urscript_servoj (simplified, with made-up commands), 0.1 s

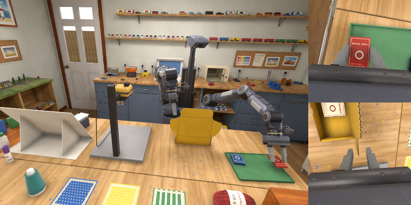R joints -14 35 2 50 -14 86 -78, 596 -142 218, 20 18 -96, 98 0 21, 30. L joints 22 50 23 47 -38 48 1, 743 400 59, 58 5 -81, 8 -100 0, 49. Torso joints 403. Base. Camera 1434 -185 627, -92 -9 -39, -11 99 3
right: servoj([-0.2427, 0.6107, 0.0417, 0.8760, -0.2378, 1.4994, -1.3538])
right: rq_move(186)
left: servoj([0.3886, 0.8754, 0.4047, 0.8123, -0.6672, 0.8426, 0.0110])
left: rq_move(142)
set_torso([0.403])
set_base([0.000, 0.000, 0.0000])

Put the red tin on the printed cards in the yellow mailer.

left: servoj([0.4067, 0.7265, 0.4309, 0.9969, -0.6871, 0.8378, 0.0869])
left: rq_move(165)
